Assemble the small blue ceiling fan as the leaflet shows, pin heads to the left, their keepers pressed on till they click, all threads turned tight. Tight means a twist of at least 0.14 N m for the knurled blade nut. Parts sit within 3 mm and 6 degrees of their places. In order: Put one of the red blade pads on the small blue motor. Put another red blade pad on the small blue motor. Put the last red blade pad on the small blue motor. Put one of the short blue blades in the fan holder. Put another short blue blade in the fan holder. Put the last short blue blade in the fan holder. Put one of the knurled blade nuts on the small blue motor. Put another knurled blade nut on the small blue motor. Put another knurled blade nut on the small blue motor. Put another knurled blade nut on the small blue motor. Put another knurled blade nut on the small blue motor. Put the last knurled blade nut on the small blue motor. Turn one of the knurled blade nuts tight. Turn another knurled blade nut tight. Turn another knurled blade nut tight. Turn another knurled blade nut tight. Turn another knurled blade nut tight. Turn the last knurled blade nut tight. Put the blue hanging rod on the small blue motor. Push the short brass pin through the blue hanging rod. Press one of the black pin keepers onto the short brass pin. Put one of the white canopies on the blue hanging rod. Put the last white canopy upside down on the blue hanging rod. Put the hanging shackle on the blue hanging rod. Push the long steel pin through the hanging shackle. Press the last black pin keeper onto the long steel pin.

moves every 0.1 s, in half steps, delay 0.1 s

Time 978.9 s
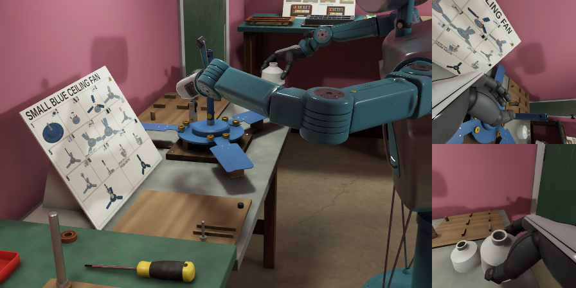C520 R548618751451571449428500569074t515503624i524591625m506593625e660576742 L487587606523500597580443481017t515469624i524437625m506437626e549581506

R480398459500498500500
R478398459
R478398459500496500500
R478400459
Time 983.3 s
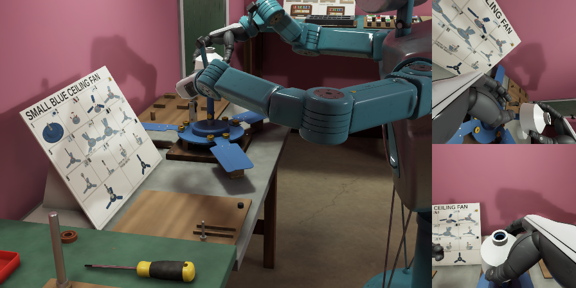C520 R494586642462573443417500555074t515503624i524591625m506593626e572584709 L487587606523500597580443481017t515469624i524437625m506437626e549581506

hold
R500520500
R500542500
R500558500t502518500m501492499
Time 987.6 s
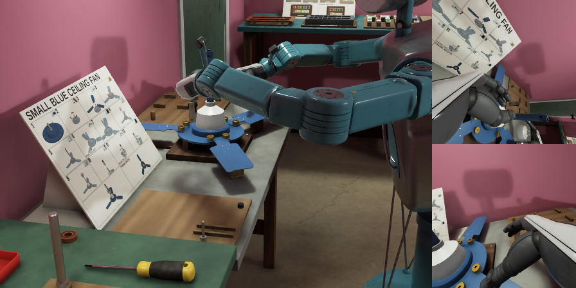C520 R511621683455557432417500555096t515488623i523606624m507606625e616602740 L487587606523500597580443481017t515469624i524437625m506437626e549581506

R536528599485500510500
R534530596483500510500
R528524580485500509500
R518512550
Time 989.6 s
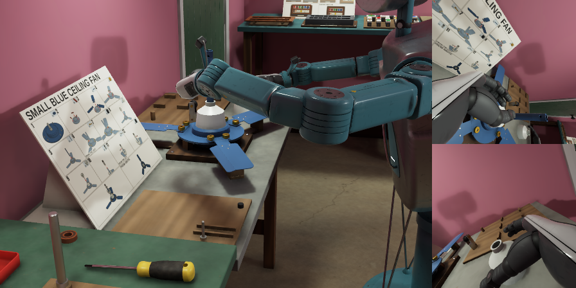C520 R530636737447526420417500555096t515488623i523606624m507606625e643615738 L487587606523500597580443481017t515469624i524437625m506437626e549581506

R520526551492500506500e486548476
R508524523495500503500e487536480
R502514509
R499504502
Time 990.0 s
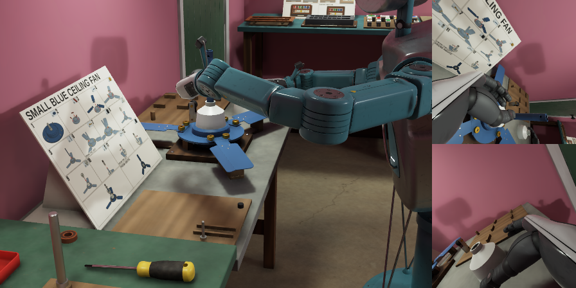C520 R533640744446520418417500555096t515488623i523606624m507606625e640623734 L487587606523500597580443481017t515469624i524437625m506437626e549581506

hold
hold
R488506484
R476510467
R471510461
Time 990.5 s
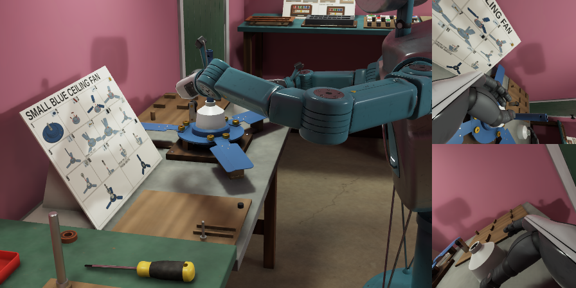C520 R531641742446521418417500555096t515488623i523606624m507606625e639624733 L487587606523500597580443481017t515469624i524437625m506437626e549581506

R476508465
R479508470
R482508475
R483506477
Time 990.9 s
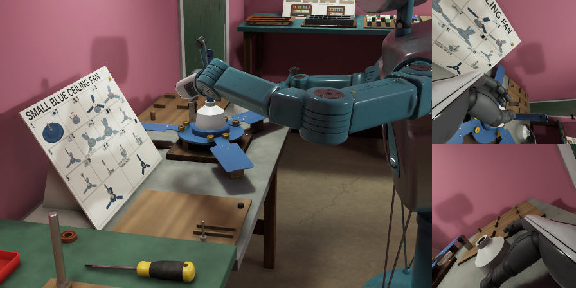C520 R526643735446521418417500555096t515488623i523606624m507606625e637626732 L487587606523500597580443481017t515469624i524437625m506437626e549581506

R485504477
R491504485
hold
hold
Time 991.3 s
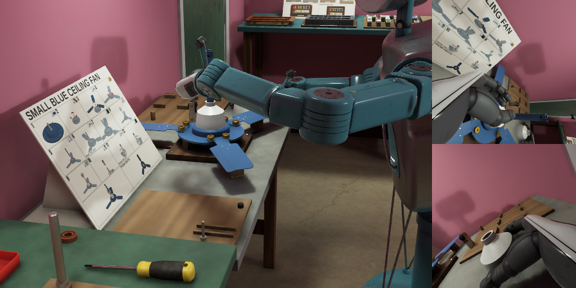C520 R524644731446521418417500555096t515488623i523606624m507606625e636627731 L487587606523500597580443481017t515469624i524437625m506437626e549581506

hold
hold
hold
R499500502
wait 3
Rt500504501i500491501m500494500
hold
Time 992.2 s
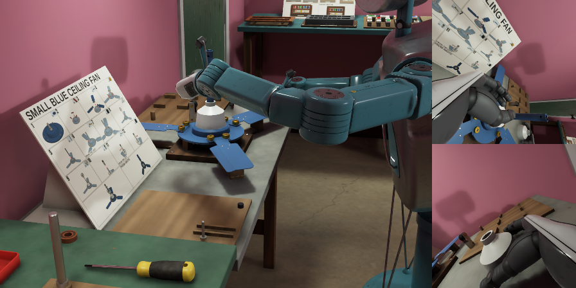C520 R524644731446521418417500555096t515488623i523605624m507606625e636627731 L487587606523500597580443481017t515469624i524437625m506437626e549581506

Rt500507501i500492501m500494500
Rt500507500i500494500m500494500
Ri500494500m500494500
Rt499505500i501495500m500494500
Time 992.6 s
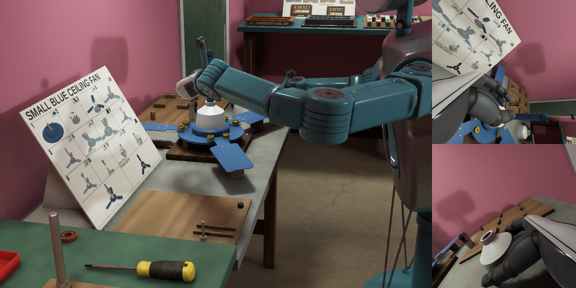C520 R524644731446521418417500555083t516497624i523593625m506597625e636627731 L487587606523500597580443481017t515469624i524437625m506437626e549581506

Rt499506500i501494500m500494500
Rt500507500i500494500m500495500
Rt500502500i500499500m500499500
Rt500508501i499497500m500497500
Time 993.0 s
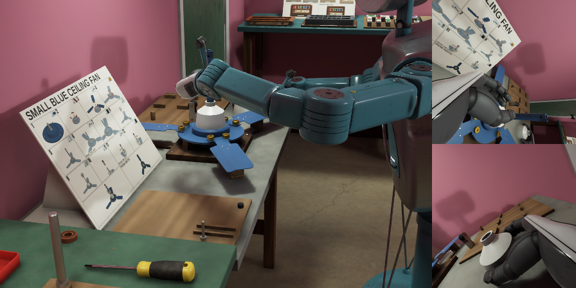C520 R524644731446521418417500555077t515499624i524590625m506592625e636627731 L487587606523500597580443481017t515469624i524437625m506437626e549581506

Rt500515501i499494500m500494500
Rt500519501i499491501m500492500
hold
R500496500i500490500m500491499
R500492500
R500486500t501518500
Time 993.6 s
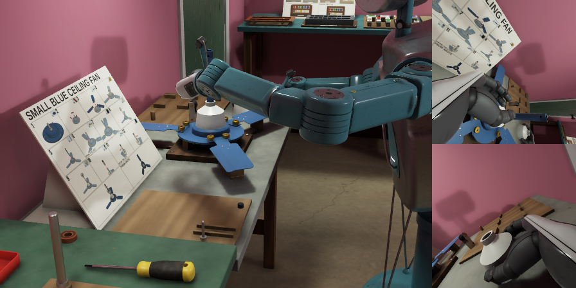C520 R524643731446521418417500555074t515501624i524589625m507592625e636626731 L487587606523500597580443481017t515469624i524437625m506437626e549581506

R500480500
R500472500
R500470500
R500472500
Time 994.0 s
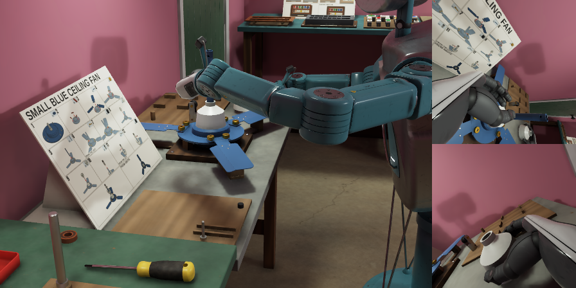C520 R524638731446521418417500555074t515501624i524589625m507591625e637624733 L487587606523500597580443481017t515469624i524437625m506437626e549581506

R500480500
hold
hold
hold
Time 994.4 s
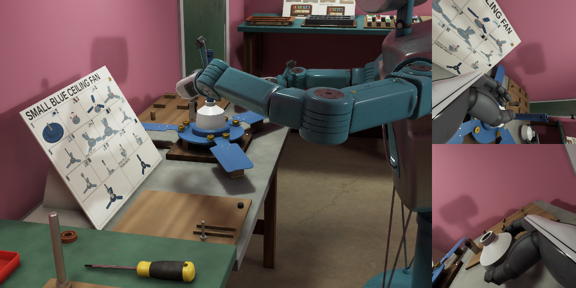C520 R524635732446521419417500555074t515501624i524589625m507591625e638622734 L487587606523500597580443481017t515469624i524437625m506437626e549581506

R501478498502500501500
R498454493506500502500e509466519
R492440477525500509500e509458521
R487440457545498516500e507458520
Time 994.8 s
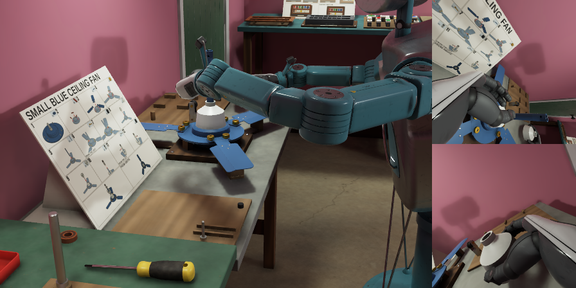C520 R523629730446523419417497555074t515501624i524589625m507591625e639617737 L487587606523500597580443481017t515469624i524437625m506437626e549581506

R483440440558496522500
R480446435563496521500
R485458448551498518500
R490472466534498513500
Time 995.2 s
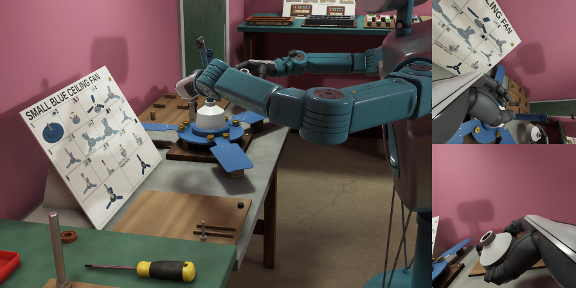C520 R519618719442546433419463545074t515501624i524589625m507591625e638606742 L487587606523500597580443481017t515469624i524437625m506437626e549581506

R492482475525498509500t502518500m499491500
R492482477523498508500
R495480474523496508500
R496482470523496508500e494506498
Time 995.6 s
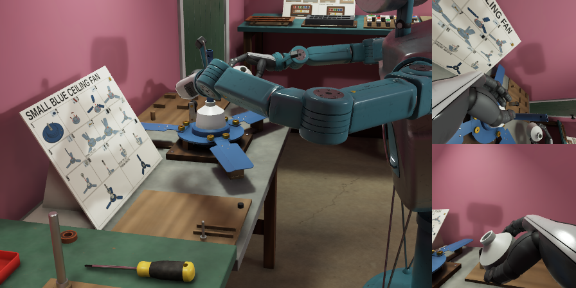C520 R518614714439554442421449535074t516501624i524589625m506591625e636599744 L487587606523500597580443481017t515469624i524437625m506437626e549581506

R489472458536498514500
R483464446551498520500
R481454441562498525500
R482448435567498528500
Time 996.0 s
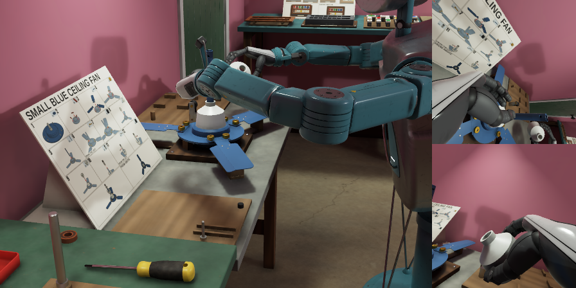C520 R515608704434562458428433515074t516501624i524589625m506591625e631609740 L487587606523500597580443481017t515469624i524437625m506437626e549581506

R481448431568498531500
R480450426568496531500
R480452426569496529500
R480452426569496529500
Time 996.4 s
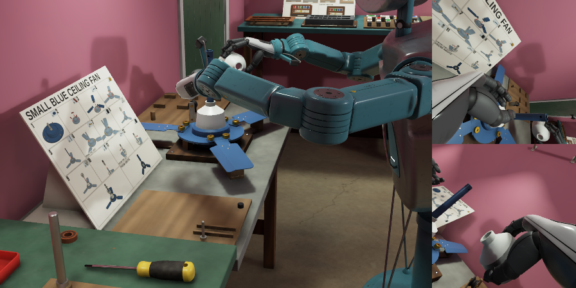C520 R510597690420559488445420476074t516501624i524589625m506591625e618614736 L487587606523500597580443481017t515469624i524437625m506437626e549581506

R480454426568496531500
R480454428568496531500
R480456428566494530500
R480456428566494532500
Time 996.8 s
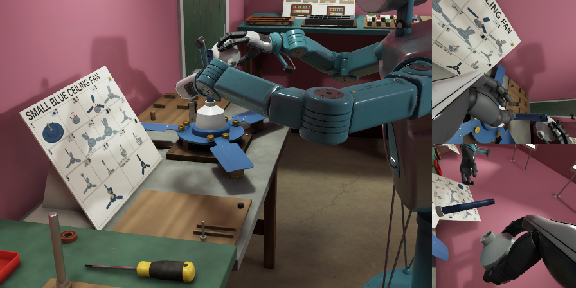C520 R506586676409539512463433436074t516501624i524589625m506591625e604611731 L487587606523500597580443481017t515469624i524437625m506437626e549581506

R478454428566496532500
R476450425566496532500
R474446419563496529500t499519500
R473444416559496528500
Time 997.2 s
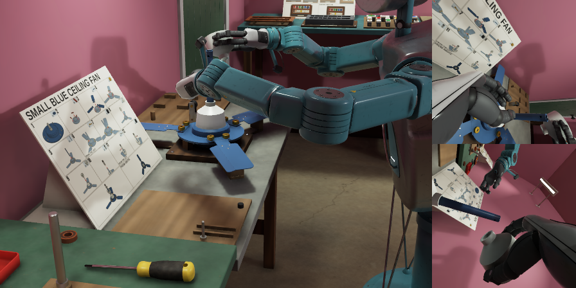C520 R501574660402508520478465409074t516501624i524589625m506591625e590603725 L487587606523500597580443481017t515469624i524437625m506437626e549581506

R473444416551496526500
R475446423544496522500
R482468443531496515500
R491500471516498508500
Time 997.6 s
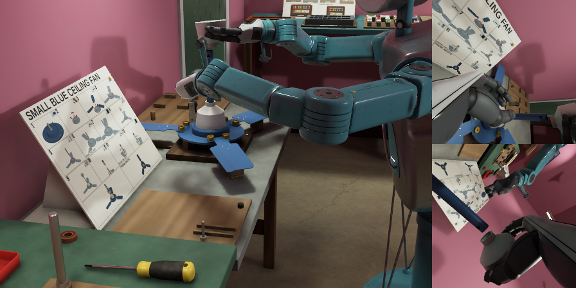C520 R495562643403483517484496401074t515501624i524589625m506591625e579591717 L487587606523500597580443481017t515469624i524437625m506437626e549581506

R498516491
hold
hold
hold
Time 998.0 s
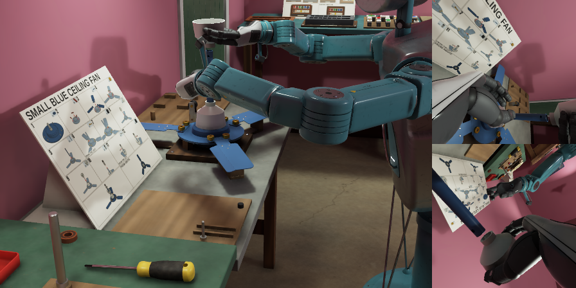C520 R495564640403480515484500401074t515501624i524589625m506591625e578593716 L487587606523500597580443481017t515469624i524437625m506437626e549581506

R499502502
R497508503
R495512505498498501500
R497514505
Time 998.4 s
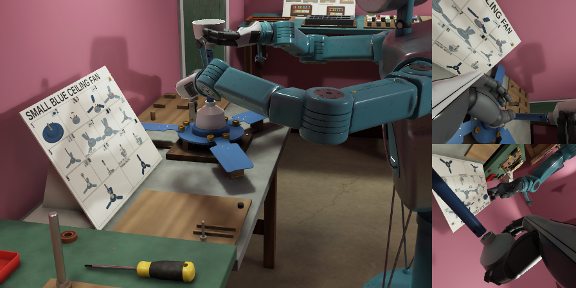C520 R494565641403480515485498401074t515501624i524589625m506591625e579594717 L487587606523500597580443481017t515469624i524437625m506437626e549581506

R499512502
R500512500
R501510498
R500506500
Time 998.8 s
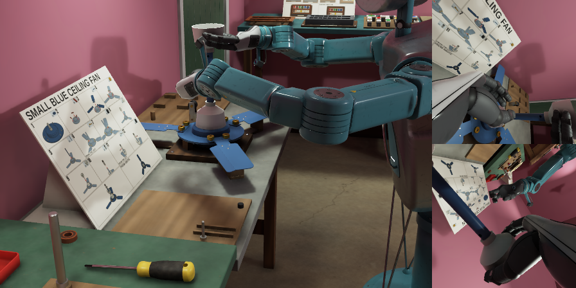C520 R494568641403480515485498401074t515501624i524589625m506591625e580597717 L487587606523500597580443481017t515469624i524437625m506437626e549581506

hold
hold
R500520500
R500540500
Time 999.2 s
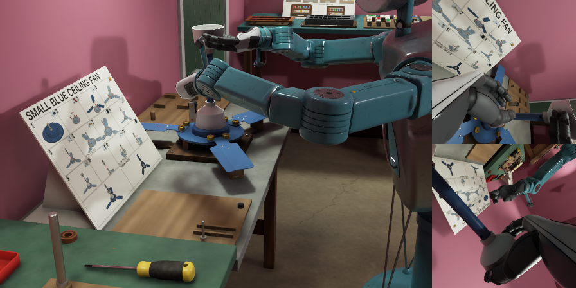C520 R494571641403480515485498401074t515501624i524589625m506591625e580598717 L487587606523500597580443481017t515469624i524437625m506437626e549581506

R500554500
R500558500
R500560500
R499562502t501518500i499490500e516542496
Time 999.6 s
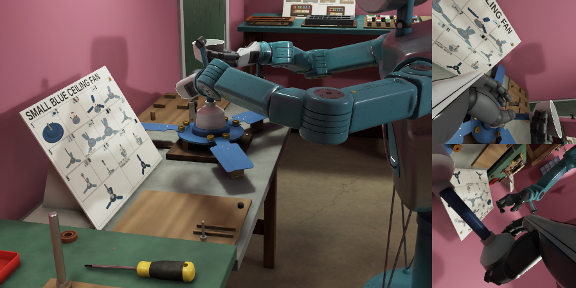C520 R494581641403480515486498401074t515501624i524589625m506591625e583608716 L487587606523500597580443481017t515469624i524437625m506437626e549581506

R499562502
R500562500
R502558501
R502554501
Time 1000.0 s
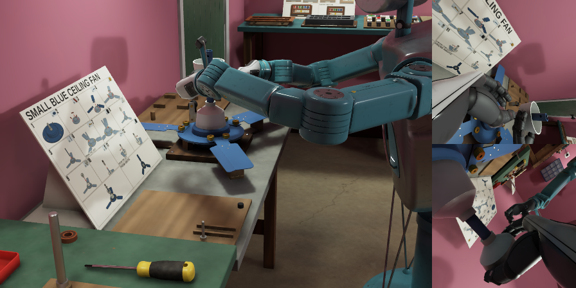C520 R494594641403480515485498401074t515501624i524589625m506591625e587618714 L487587606523500597580443481017t515469624i524437625m506437626e549581506

R500542500
R500530500500502500500
R500522500
R500518500
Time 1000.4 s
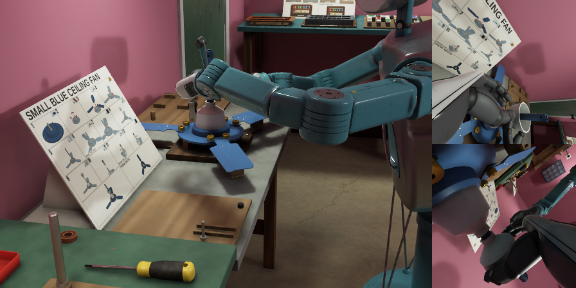C520 R494602641403480515485498401074t515501624i524589625m506591625e590624712 L487587606523500597580443481017t515469624i524437625m506437626e549581506

R500512500
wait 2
Rt501509501i500495501m500496500
Rt501500500i501500500m500499500
Rt500499500i500501500m500501500
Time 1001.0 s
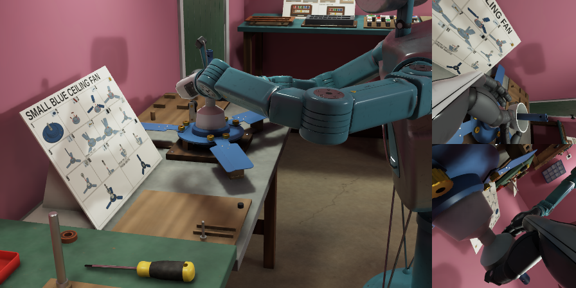C520 R494603641403480515485498401077t514499624i524590625m506592625e590625712 L487587606523500597580443481017t515469624i524437625m506437626e549581506

Rt500499500i500502500m500502500
Rt501498500i500502500m500502500
Rt501498500i500503500m500503500
Rt501493500i500510500m500508500
Rt500490499i500514499m500512500
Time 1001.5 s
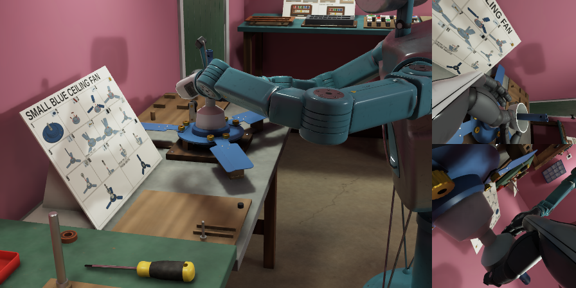C520 R494603642403480515485498401083t515497624i524593625m506595625e590625712 L487587606523500597580443481017t515469624i524437625m506437626e549581506

hold
hold
hold
hold
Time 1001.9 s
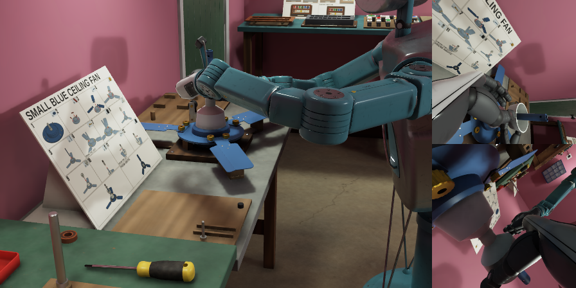C520 R494603642403480515485498401096t515488623i524606624m506606625e590625712 L487587606523500597580443481017t515469624i524437625m506437626e549581506

R511496499t501500500
R530488496
R550482491
R565476488
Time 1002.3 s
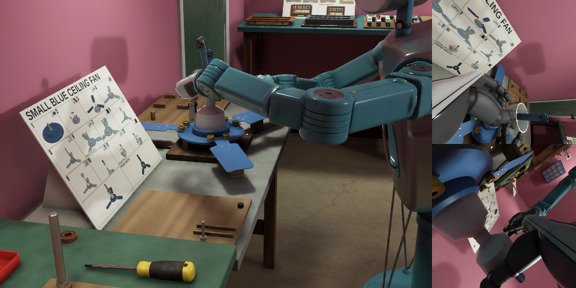C520 R500601641403480515485498401096t515488623i524606624m506606625e592624714 L487587606523500597580443481017t515469624i524437625m506437626e549581506

R565478490
R552482491
R531488494
hold
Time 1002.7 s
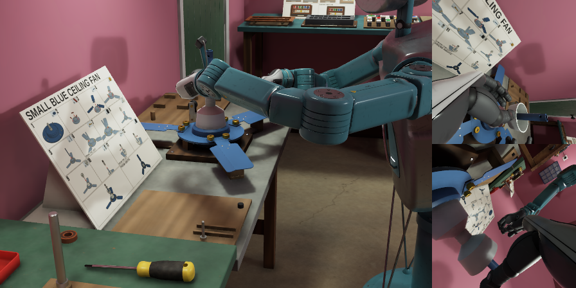C520 R511597639403480515485498401096t515488623i524606624m506606625e594624716 L487587606523500597580443481017t515469624i524437625m506437626e549581506

R502498501
hold
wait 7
R500480500t500509501i500493501m500496500
R502464507495502497500t500514501i500488501m500490500
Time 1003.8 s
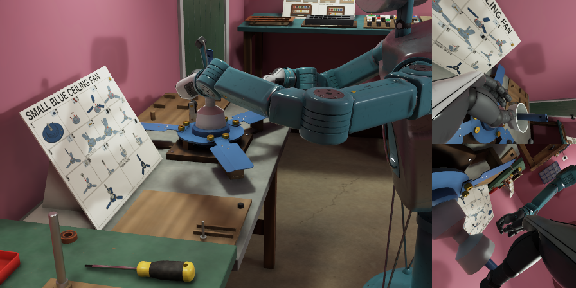C520 R511597639403480515485498401096t515488623i524606624m506606625e593623717 L487587606523500597580443481017t515469624i524437625m506437626e549581506

R507474527479508486500t500515501i500486501m500488500e499484510
R511496551462516478500t500513500i500488500m500488500
R512510563454520471500t500513500i500488500m500488500
R509514567451522468500t500512500i500489500m500488500
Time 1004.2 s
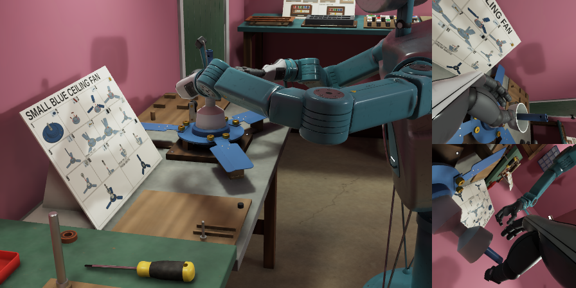C520 R513593647403495525476482405068t516507624i524588626m506592625e596623719 L487587606523500597580443481017t515469624i524437625m506437626e549581506

R503508565451522468500t500506500i500495500m500488500
R498504564451522468500t500504500i500495500m500495500
R490500561449522468500t500498500i500499500
R484496560449524468500t500503500i500497500m500499500
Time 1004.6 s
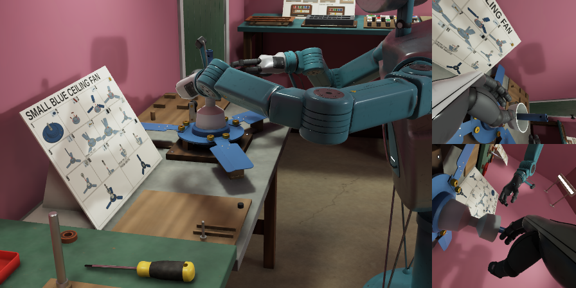C520 R513596661411530535455458421049t516515624i524579626m506580626e598624719 L487587606523500597580443481017t515469624i524437625m506437626e549581506

R479492556451524468500t500501500m500497500
R475492555451522468500t500504500i500497500e476482496
R471492554449522468500t500510499i500494499m500494499e474478495
R467494555449522468500t499500500i500500499m500499500
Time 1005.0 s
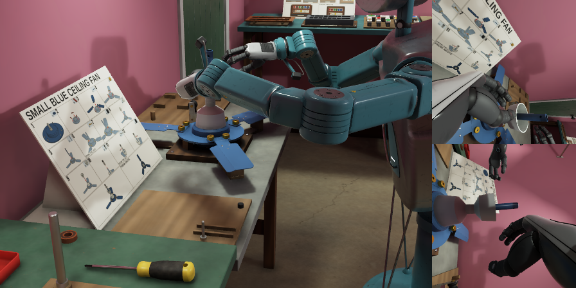C520 R509596673429563531432448449045t516517624i524577626m506577625e593621718 L487587606523500597580443481017t515469624i524437625m506437626e549581506

R461496554450522470500i500502500
R457502553450522470500t500495500
R448520555454522471500
R438540554460518473500
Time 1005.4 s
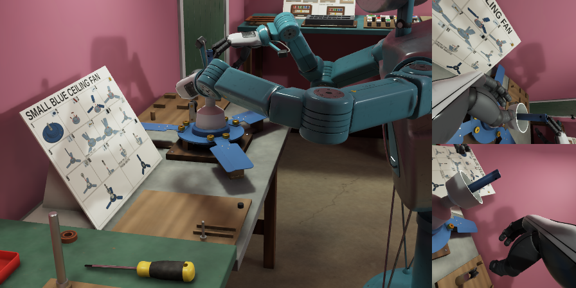C520 R501597684450586513414453481045t515517624i524577625m506577625e587617714 L487587606523500597580443481017t515469624i524437625m506437626e549581506

R436562547472512482500
R438578537486508492500
R442584530495504497500
R448578523498502499500
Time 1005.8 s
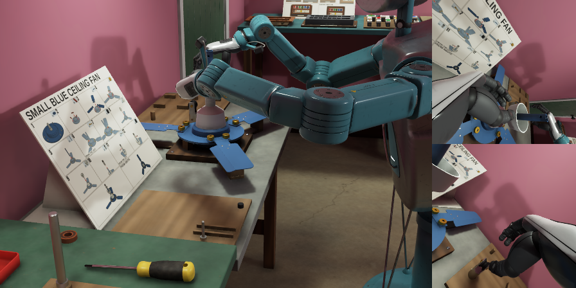C520 R488611693462593500407462496046t515517624i524577625m506577625e585618711 L487587606523500597580443481017t515469624i524437625m506437626e549581506

R467562514
R484544506
R493522504
R498508501500500500500
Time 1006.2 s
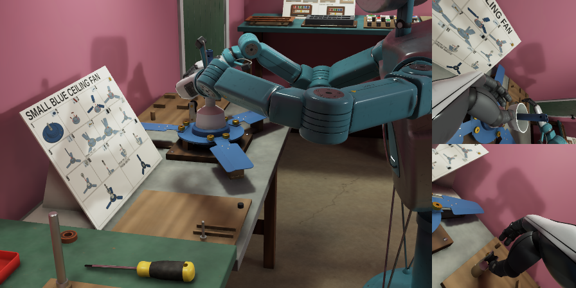C520 R482623695463593499407463497046t515516624i524577625m506577625e585621709 L487587606523500597580443481017t515469624i524437625m506437626e549581506

hold
hold
R496514501
R489526501
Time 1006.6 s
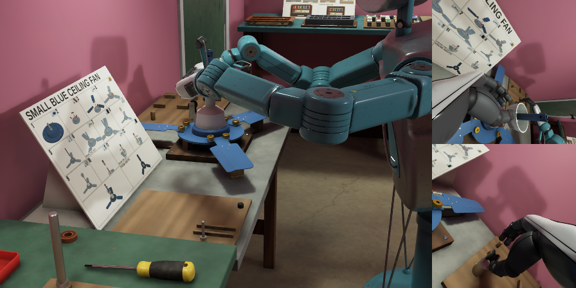C520 R482624695463593499407463497046t515516624i524577625m506577625e585621709 L487587606523500597580443481017t515469624i524437625m506437626e549581506

R489530501
R490526499
R492524500
R492520500
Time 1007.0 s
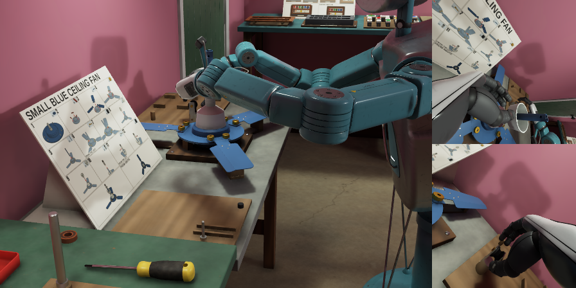C520 R480630695463593499407463497046t515516624i524577625m506577625e585623707 L487587606523500597580443481017t515469624i524437625m506437626e549581506

R496512501
R498504499
R500500500500502500500
hold
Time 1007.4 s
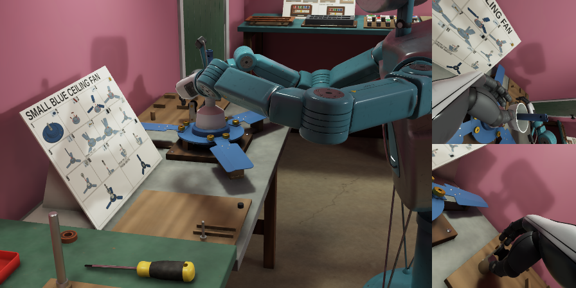C520 R479632695463593499407463498046t515516624i524577625m506577625e585623707 L487587606523500597580443481017t515469624i524437625m506437626e549581506

hold
Rt500503500i500497500m500497500
Rt500506500i500495500m500495500
Ri500495500m500495500
Rt500504500i500495500m501495500
